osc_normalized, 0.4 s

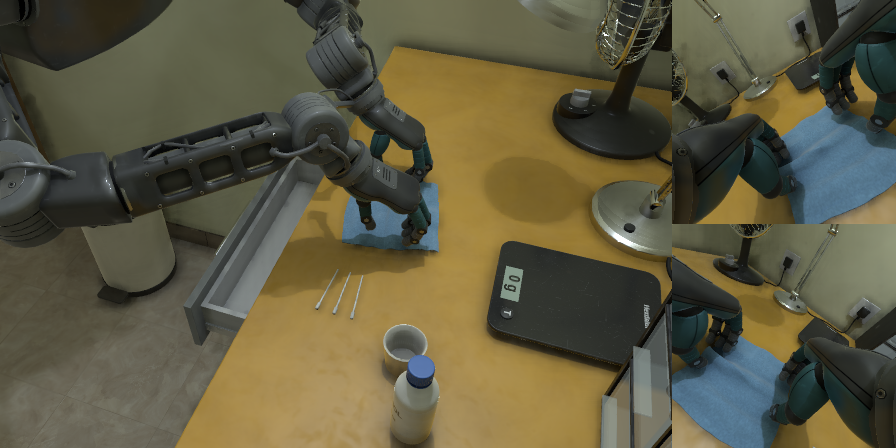R 637 -96 934, -5 9 -99, 92 38 -1, 38, tips 15 21 125, 21 73 125, 4 73 125, -13 74 122. L 599 22 915, 5 -9 -99, -96 -26 -3, 27, tips 16 -26 124, 21 -68 125, 4 -68 125, -12 -63 122. Base. Camera 865 -679 1561, -34 62 -71, 88 48 0

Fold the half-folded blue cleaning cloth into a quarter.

[-0.004, -0.004, -0.033, 0.000, 0.000, 0.000, 0.22, 0.000, 0.000, 0.000, 0.000, 0.000, 0.000, 0.000, 0.000, 0.000, 0.000, 0.000, 0.000, 0.000, 0.000, 0.000, 0.000, 0.000, 0.000, 0.42, 0.000, 0.000, 0.000, 0.000, 0.000, 0.000, 0.000, 0.000, 0.000, 0.000, 0.000, 0.000, 0.000, 0.000, 0.000]
